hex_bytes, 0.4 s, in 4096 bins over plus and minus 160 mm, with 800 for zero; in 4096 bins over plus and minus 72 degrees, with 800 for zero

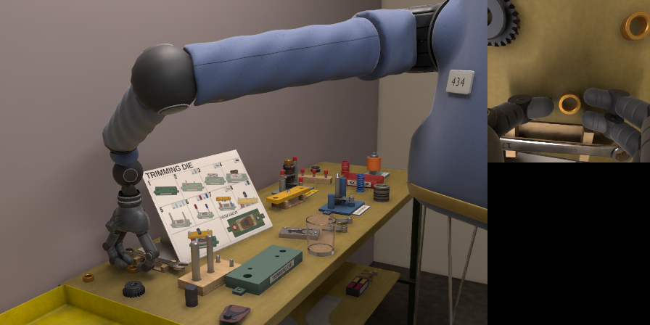R -309 560 1263, -3 100 2, -86 -3 51, 33, tips 0 -29 159, 15 27 160, -15 27 160. Base. Camera 573, -1 22 98, 100 3 0

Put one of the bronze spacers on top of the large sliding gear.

80A7EF886800800800DE78008487FF8007A3801800788801800800800
